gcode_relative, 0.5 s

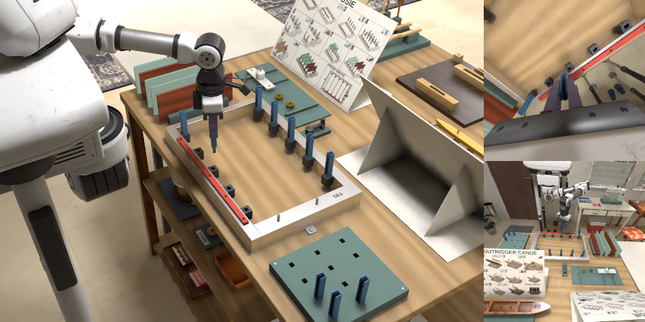R 569 154 158, 0 0 -100, -43 -91 0, 13. Base. Camera 87 -823 992, 38 66 -65, 86 -50 0

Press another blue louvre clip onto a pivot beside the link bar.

G91 G1 X-9.7 Y64.0 Z-31.4 A0.1 B0.1 C21.0 S0.0
